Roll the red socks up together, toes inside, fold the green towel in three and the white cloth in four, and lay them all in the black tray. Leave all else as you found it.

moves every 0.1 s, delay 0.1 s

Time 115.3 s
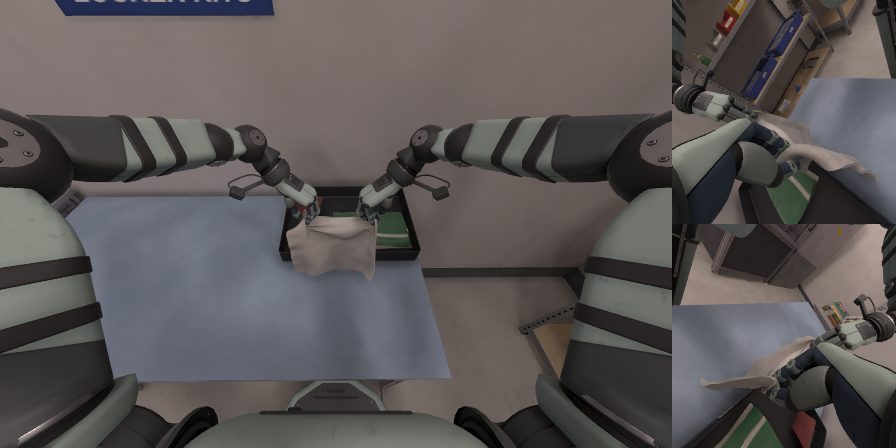C550 R528604338501600500403501476002t512529605i519540605m503546606r489538602e577528285 L486604339500600500404500527003t514467603i518450606m503453605r489457602e432529288 E500550

hold
hold
hold
hold
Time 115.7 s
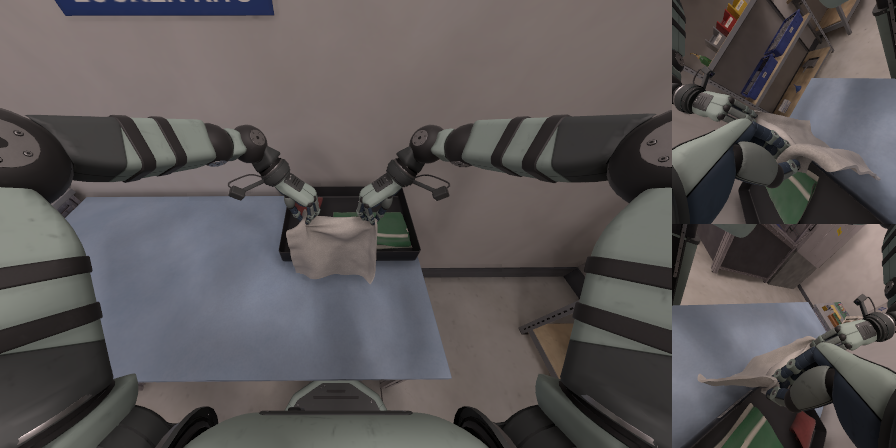C550 R528604338501600500403501476002t512529605i519540605m503546606r489538602e577528285 L486604339500600500404500527003t514467603i518450606m503453605r489457602e432529288 E500550

hold
hold
hold
hold
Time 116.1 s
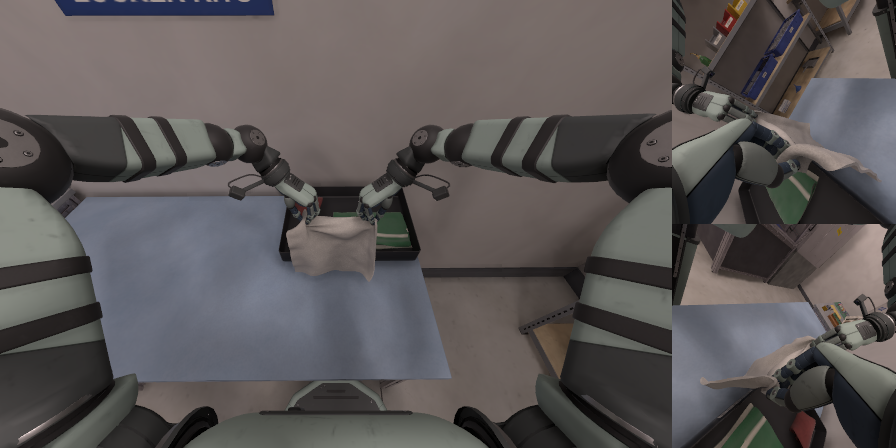C550 R528604338501600500403501476002t512529605i519540605m503546606r489538602e577528285 L486604339500600500404500527003t514467603i518450606m503453605r489457602e432529288 E500550

hold
hold
hold
hold
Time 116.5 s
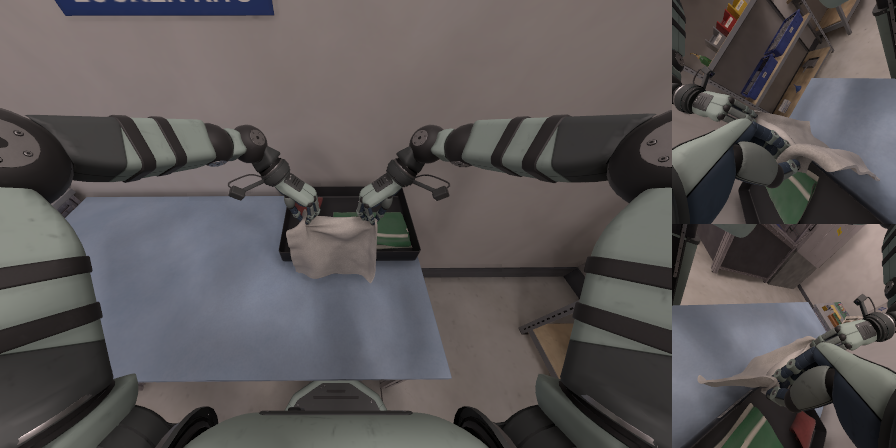C550 R528604338501600500403501476002t512529605i519540605m503546606r489538602e577528285 L486604339500600500404500527003t514467603i518450606m503453605r489457602e432529288 E500550

hold
hold
hold
hold
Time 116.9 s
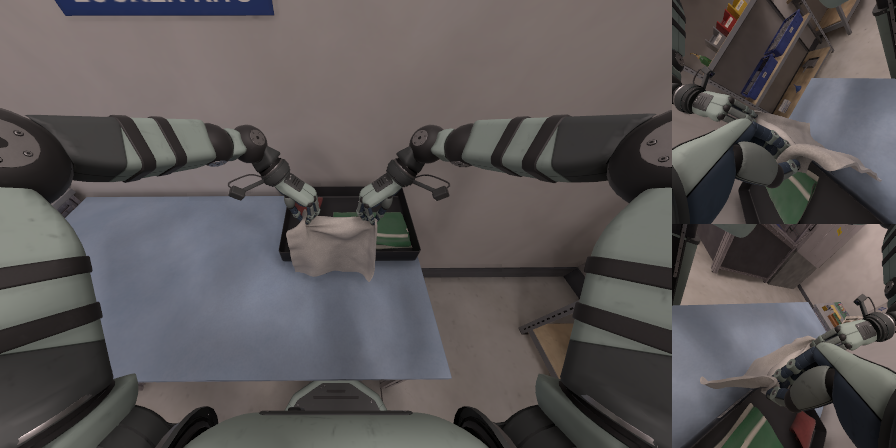C550 R528604338501600500403501476002t512529605i519540605m503546606r489538602e577528285 L486604339500600500404500527003t514467603i518450606m503453605r489457602e432529288 E500550

hold
hold
hold
hold
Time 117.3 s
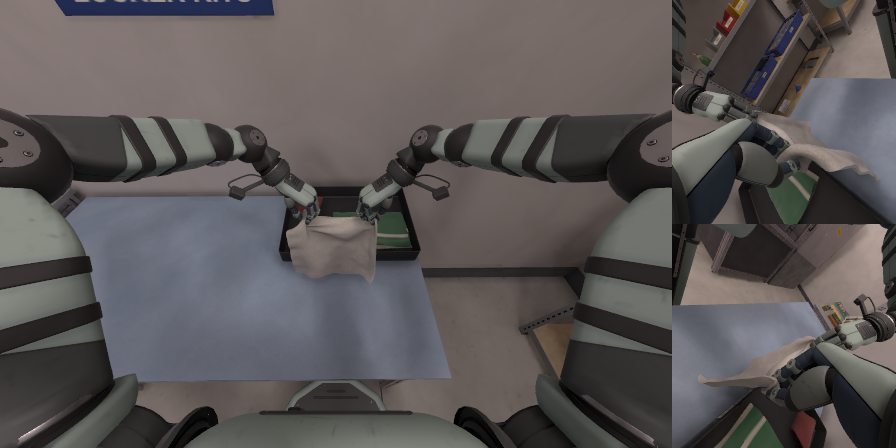C550 R528604338501600500403501476002t512529605i519540605m503546606r489538602e577528285 L486604339500600500404500527003t514467603i518450606m503453605r489457602e432529288 E500550

hold
hold
hold
hold
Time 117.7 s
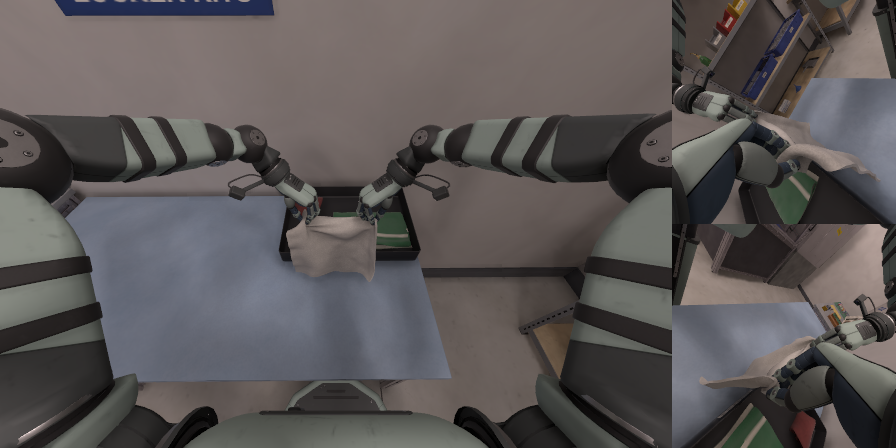C550 R528604338501600500403501476002t512529605i519540605m503546606r489538602e577528285 L486604339500600500404500527003t514467603i518450606m503453605r489457602e432529288 E500550

hold
hold
hold
hold
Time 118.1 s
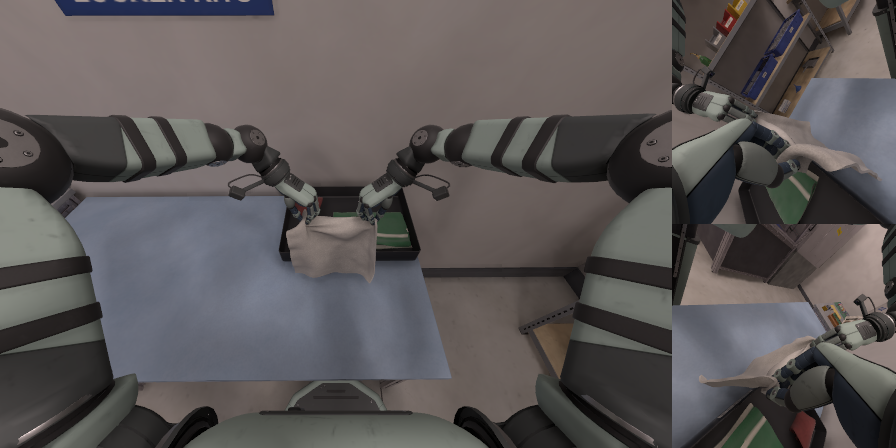C550 R528604338501600500403501476002t512529605i519540605m503546606r489538602e577528285 L486604339500600500404500527003t514467603i518450606m503453605r489457602e432529288 E500550

hold
hold
hold
hold
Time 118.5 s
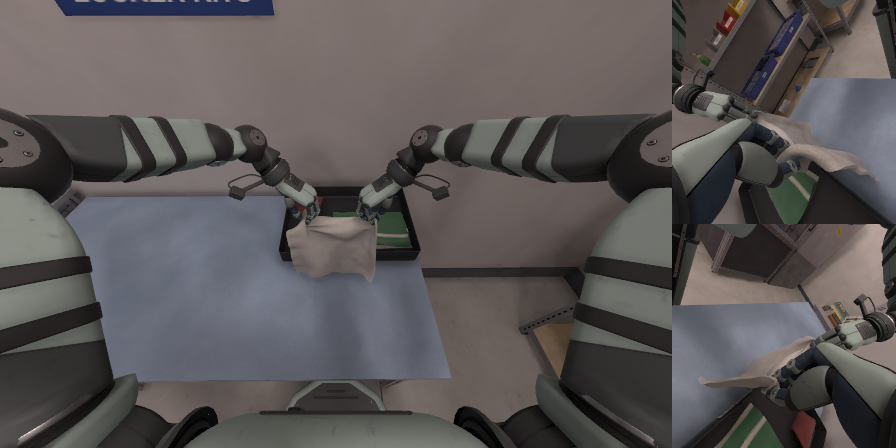C550 R528604338501600500403501476002t512529605i519540605m503546606r489538602e577528285 L486604339500600500404500527003t514467603i518450606m503453605r489457602e432529288 E500550

hold
hold
hold
hold
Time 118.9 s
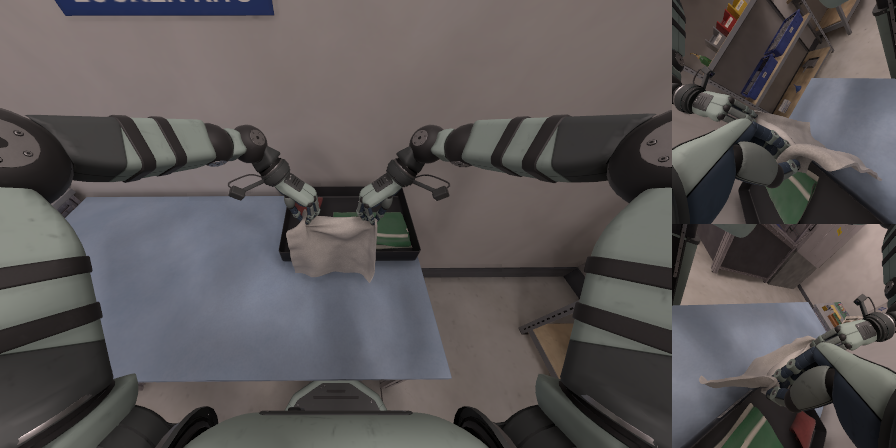C550 R528604338501600500403501476002t512529605i519540605m503546606r489538602e577528285 L486604339500600500404500527003t514467603i518450606m503453605r489457602e432529288 E500550

hold
hold
hold
hold
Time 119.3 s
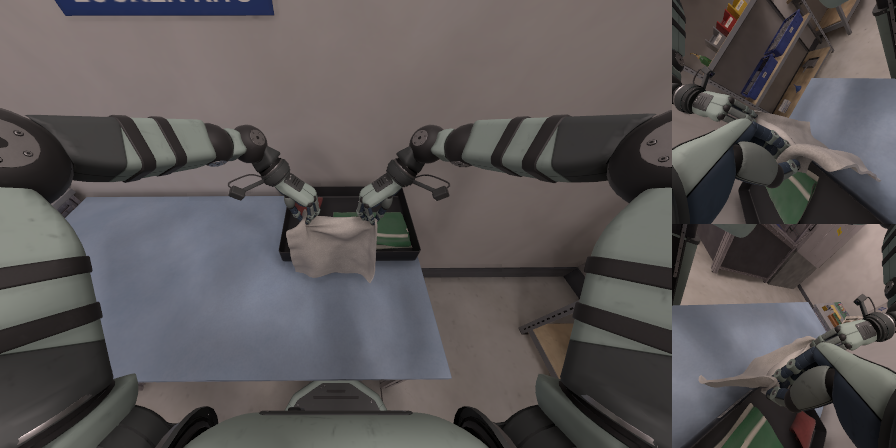C550 R528604338501600500403501476002t512529605i519540605m503546606r489538602e577528285 L486604339500600500404500527003t514467603i518450606m503453605r489457602e432529288 E500550

hold
hold
R505506501 L504505501
R511511503 L509510503
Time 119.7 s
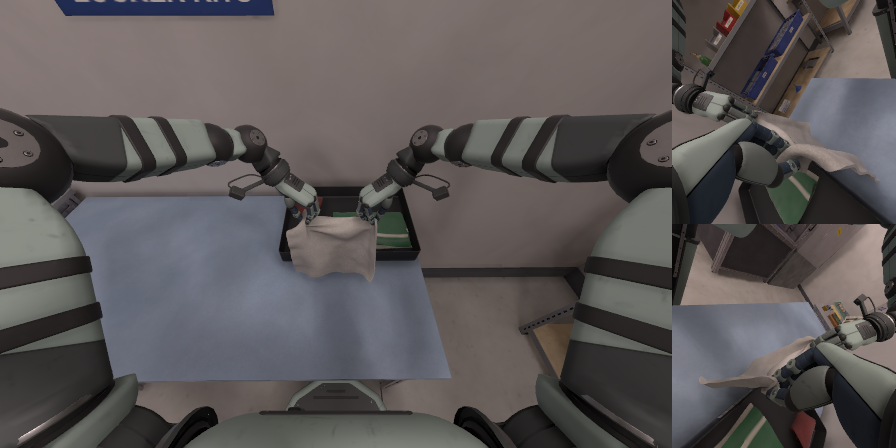C550 R528604338501600500403501476002t512529605i519540605m503546606r489538602e578528286 L487605339500600500404500527003t514467603i518450606m503453605r489457602e433529289 E500550

R517518506500500501500 L515517505
R519522506 L518521506500501500500
R513522500 L512521500
R503519492 L502519491
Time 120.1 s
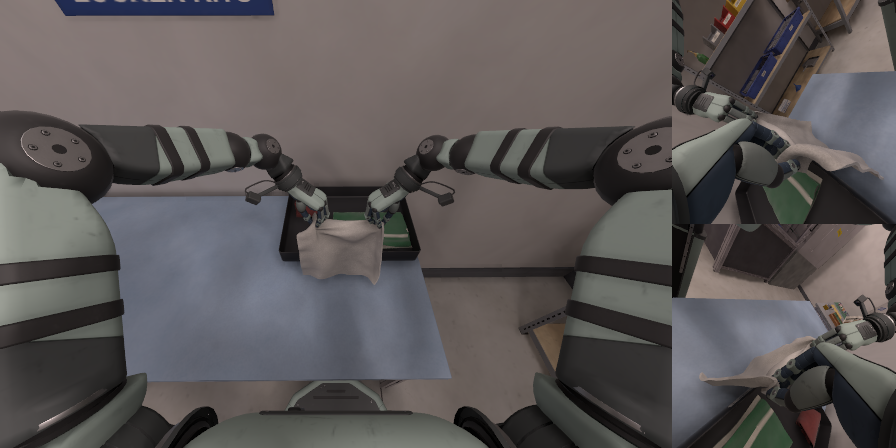C551 R534612340500600500403500475002t512529605i519540605m503546606r489538602e579532288 L493612341500600500404500528003t514467603i518450606m503453605r489457602e437533293 E500550

R493517482 L491517481500500499500
R485516475 L484516476e486499495
R481515473e497498499 L480514474e484497493
R480514473 L479514473e485495491
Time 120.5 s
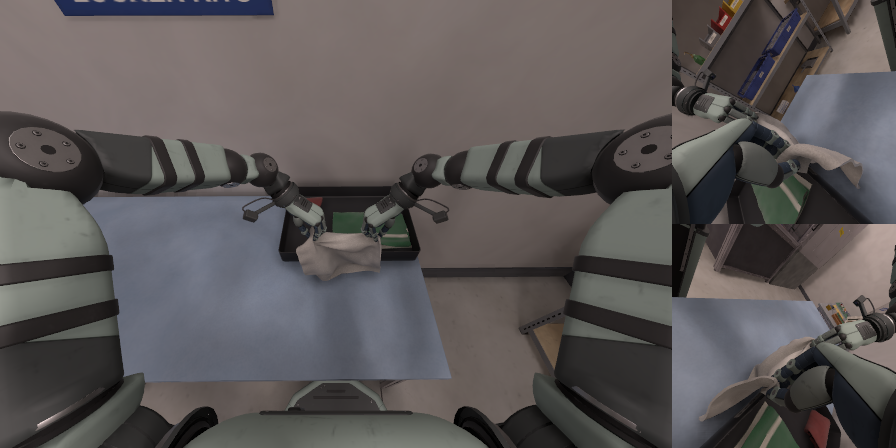C550 R529618332500600500403500475002t512529605i519540605m503546606r489538602e578531288 L488618333501600500404501528003t514467603i518450606m503453605r489457602e432532291 E500550

R481513473 L479513473e486495491
R481513472 L480513473
R481513472 L480513472
R482514471 L481514471499500500500
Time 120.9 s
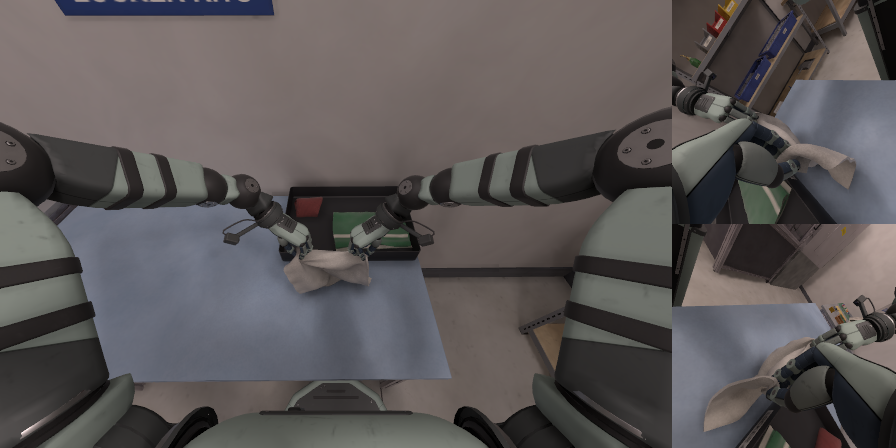C550 R521624322500600500403500475002t512529605i519540605m503546605r489538602e575529287 L479623322501600500404500528003t514467603i518450606m503453605r489457602e426529286 E500550

R486516470498501500500 L485516470498499500500
R491519469497501500500 L490519470497500501500
R495522468497500500500 L494521469497500501500
R497523468497500500500 L495522469497500501500
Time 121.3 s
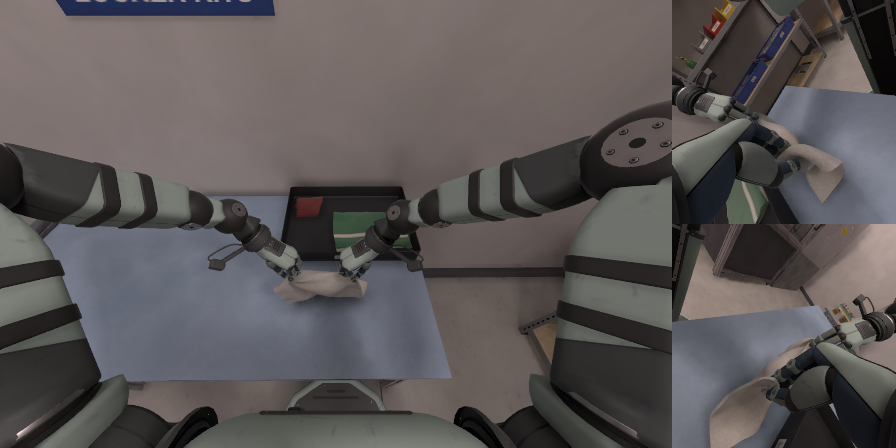C550 R516631310500600497403499475002t512529605i519540605m503546605r489538602e573530289 L474631310500600497404501527003t514467603i518450606m503453605r489457602e424529285 E500550

R498524469496500500500 L496523469496500500500
R498525470496500500500 L498525470495500500500
R500526471495500500500 L499526471495500500500
R501526471495501500500 L500526473495500501500
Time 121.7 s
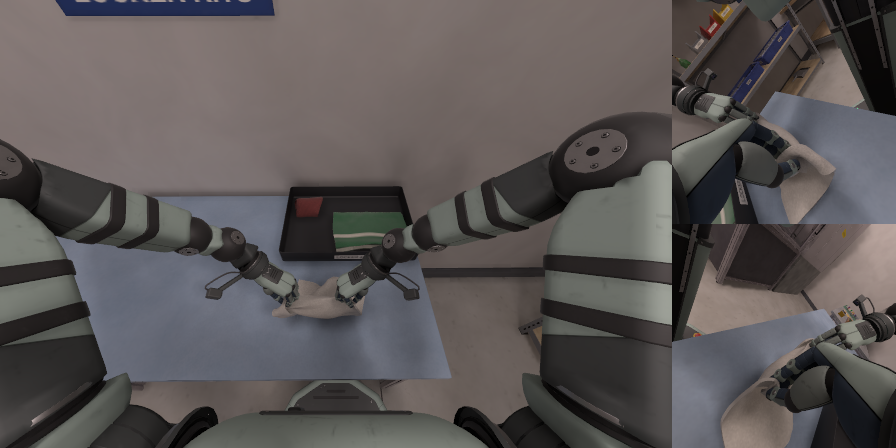C550 R514641298500600491403498475002t512529605i519540605m503546605r489538602e571535293 L473641298500600491404503527003t514467603i518450606m503453605r489457602e423534288 E500550

R501522476496501500500 L500521477496500501500
R501515482497500500500 L500515483497500500500
R501508489 L500508489
R501503494
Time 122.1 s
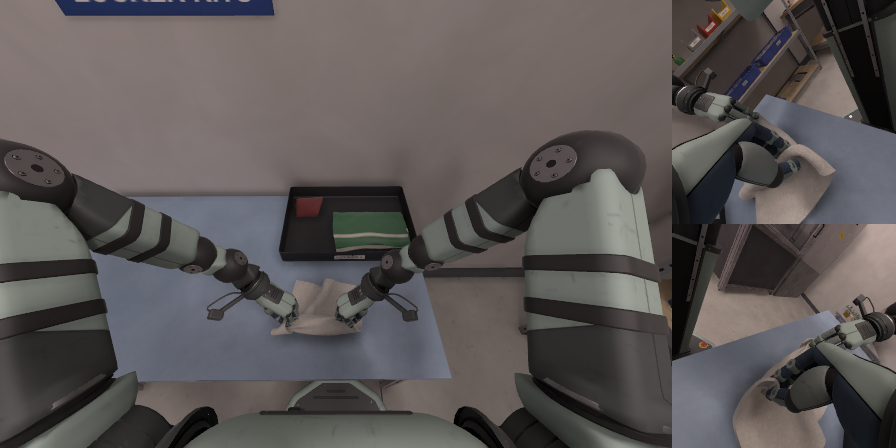C550 R514648291500599487403496476002t512529605i519540605m503546605r489538602e570540296 L473647291500599486404504527003t514467603i518450606m503453605r489457602e423538292 E500550

hold
hold
R505499502501500500500 L504499507501500501500
R510497507502500500500 L508497515503500501500
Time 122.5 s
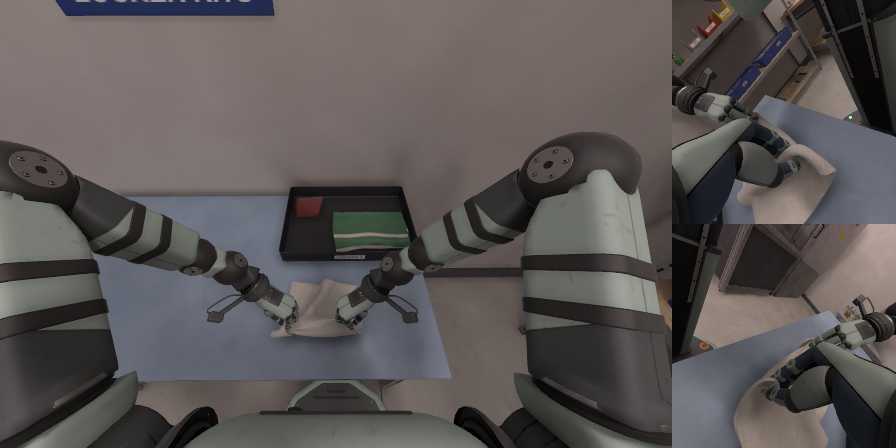C550 R515647291500599487403496475002t512529605i519540605m503546605r489538602e570540296 L474647292500599486404504527003t514467603i518450606m503453605r489457602e423538292 E500550

R514496511503500500500 L512495522504501500500
R515496513504501500500 L514495526505501500500
R513499516505501500500 L512499527505500501500
R509504518504500500500 L508504525505500501500
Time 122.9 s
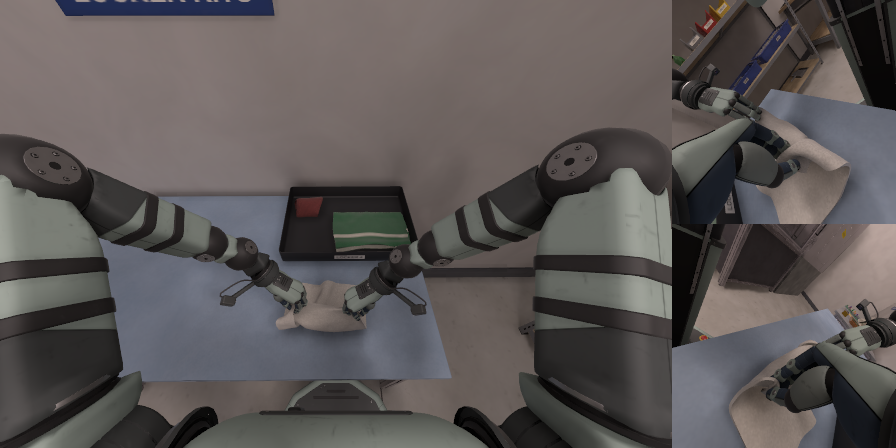C550 R520646297499600493403498476002t512529605i519540605m503546605r489538602e573538294 L478646303500600493404502528003t514467603i518450606m503453605r489457602e427538294 E500550

R505510521504500500500 L504510524505500500500
R502515522504500499500 L501515524505500500500
R500517520504500499500 L499517522504500500500
R500517518503500500500 L499517519503500500500
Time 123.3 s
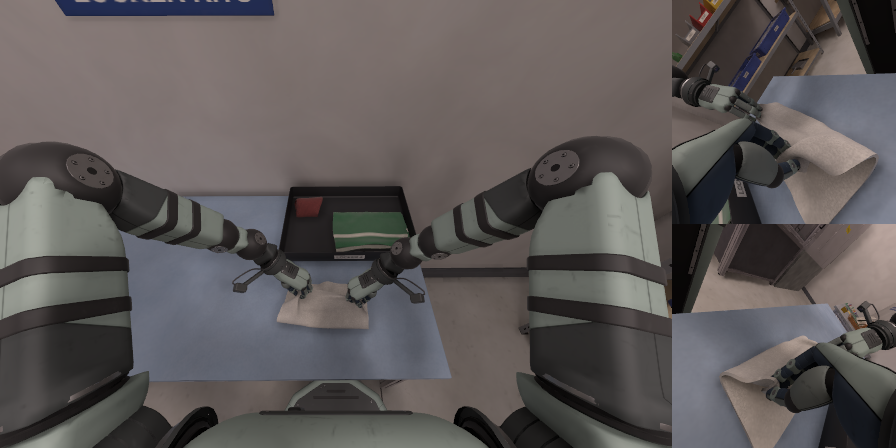C550 R521652307500600498403499475002t512529605i519540605m503546605r489538602e573543297 L480651313500600498404500528003t514467603i518450606m503453605r489457602e430544297 E500550

R501518515 L500517515
R501518512 L500517512
R501515508 L500515510
R500511506 L499512507
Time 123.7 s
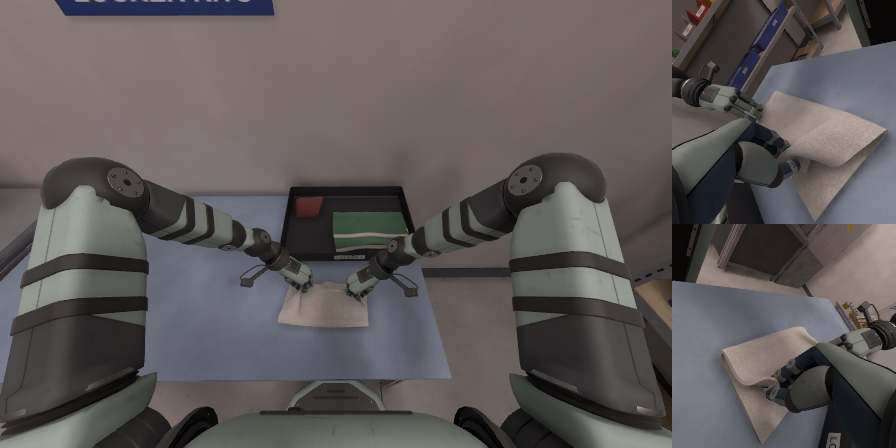C550 R521659313499600499403499475002t512529605i519540605m503546605r489538602e571550300 L480658319500600500404500527003t514467603i518450606m503453605r489457602e432551301 E500550

R500506503 L499506503
hold
hold
R501500498
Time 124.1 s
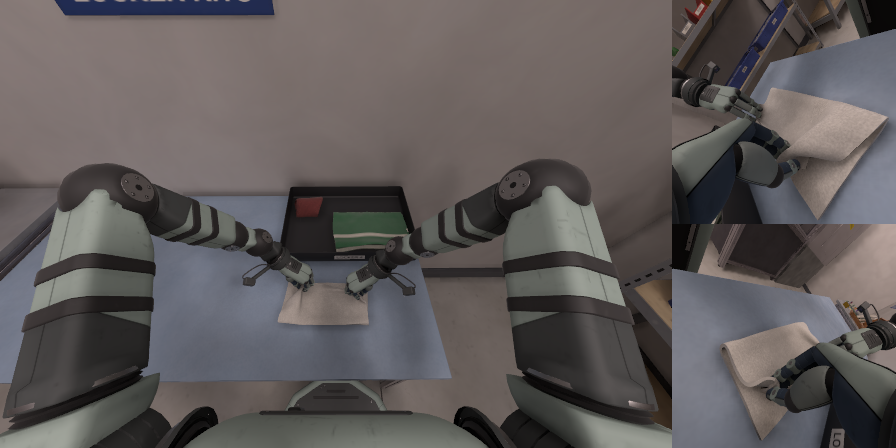C550 R521660314500600499403499475002t512529605i519540605m503546605r489538602e571551301 L480660320500600500404500527003t514467603i518450606m503453605r489457602e432552302 E500550

Ri497490496 Lm500504499
Rt501506498i498501500m500504500r499510502 Lt500501500i500501499m500496501r499492502
R501499499t501486501i500521503m500515501r497527503 Lt499519503i500484501m500481502r499479502
R501498498t501473500i501534501m500530500r500536501 L500499499t499531502i500473500m500470500r500470501
R500497498501500500500t502470499i499535498m501528499r500528499 L500497499t499531500i500473499r500471498
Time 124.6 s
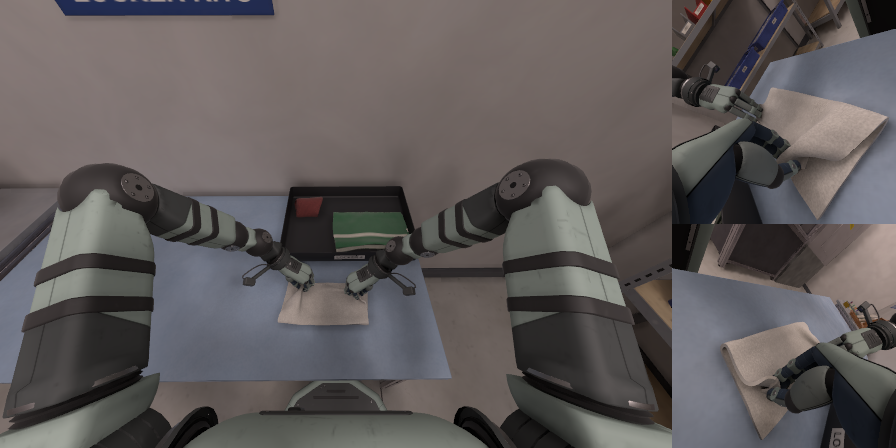C550 R522660314500600499403500476015t512525605i519550607m503555606r487554605e571551301 L480660320500600500404500527020t513475605i518443606m503443607r488445604e432552302 E500550

Rt501480499i499522498m501520499r502514498 Lt500520499i500484499m500484499r501481498
R499498499t500492499m500508499r502508498 L500498499t500508499i500494499m500494499r501491498
R499498499 L501498499
R500498499 L501497499
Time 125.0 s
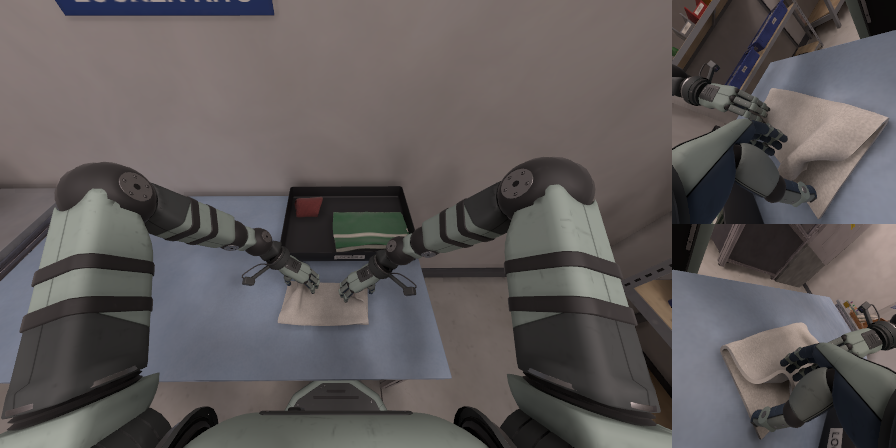C550 R522659314500600500403500475066t513500605i518579606m503579605r489576603e571550301 L480659320500600500404500527066t513500605i518421606m503422605r489421602e432551301 E500550

R500498499
R500497499 L500498499
R501496499 L499496499
R502493499 L498493499
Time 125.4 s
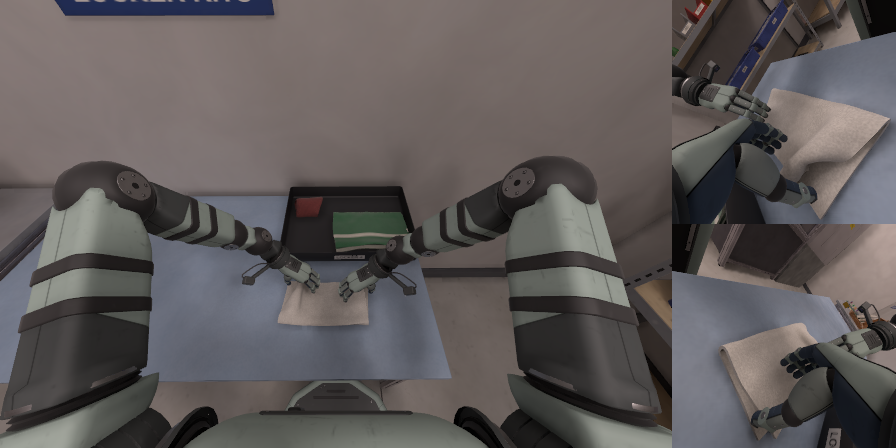C550 R521658314500600500403500475066t512500604i518579606m503579605r490579602e571549300 L480658320500600500404500527066t513500605i518421605m503421605r490421602e432550301 E500550

R506483499 L494483499
R511473499 L491473499e489483489
R518469499500502500500 L492470497500499500500
R524472500500504500500 L496475494500498500500
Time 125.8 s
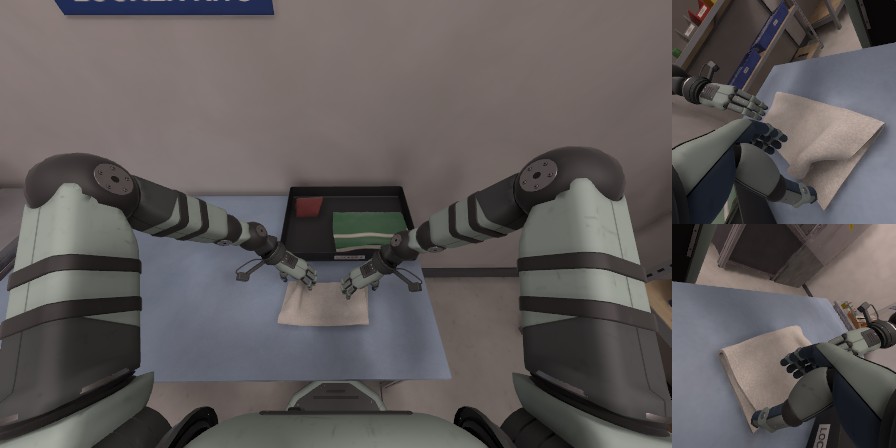C550 R525650314500600500403500476066t512500604i518579606m503579605r490579602e575541295 L477650320500600500404500527066t513500605i518421605m503421605r490421602e428543296 E500550

R536479503500509500500 L504486491500495499500
R546485506500513500500 L513496489500492499500
R552488507500515500500e538493477 L518501488500490499500
R554489507500515499500e536495475 L519501487500490499500
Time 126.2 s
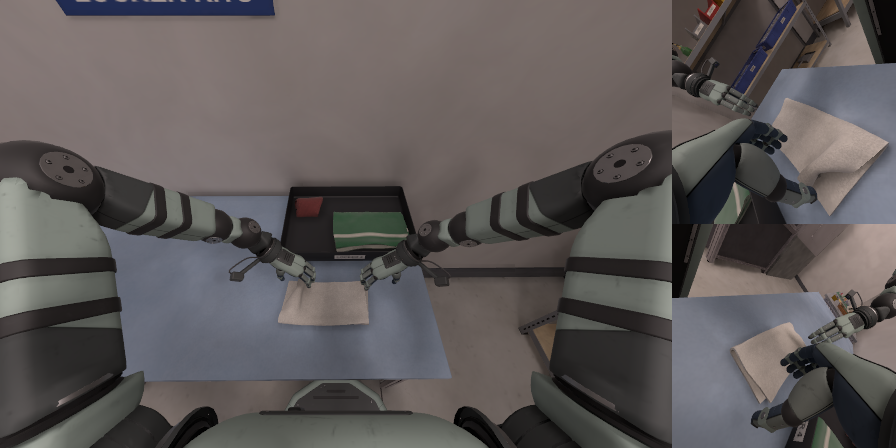C550 R541642316500600500400500490066t512500604i518579606m503579605r490579602e589535286 L480645316501600500402501519066t513500605i518421605m503421605r490421602e427540295 E500550

R553489506500515499500e532496475 L518501486500491499500
R551488506500515499500e527496475 L517502486500491499500
R543490505500513500500e521498480 L517507488500492498500
R531493504500509500500 L517512492500494499500
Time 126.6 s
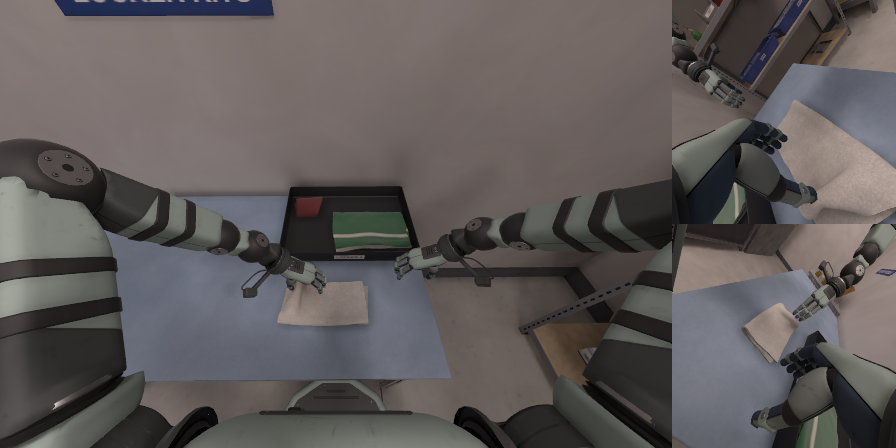C550 R563637318500600500401500512066t512500604i518579606m503579605r490579602e600533276 L487646311502600500400502505066t513500605i518421605m503421605r490421602e428541296 E500550

R516496503500505499500 L516517496
L514519499
R500500499 L508513499
hold
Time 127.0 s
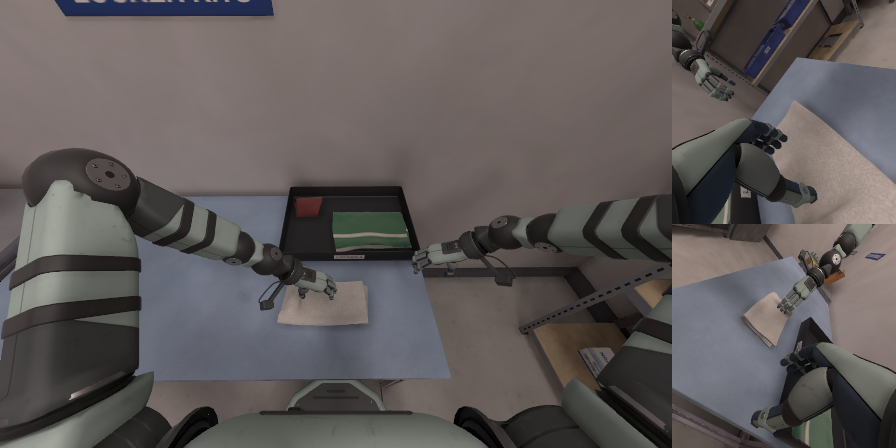C550 R569636319500600500402500519066t512500604i518579606m503579605r490579602e601533273 L493654309502600500400502502066t513500605i518421605m503421605r490421602e433547300 E500550

hold
hold
R499499499
hold
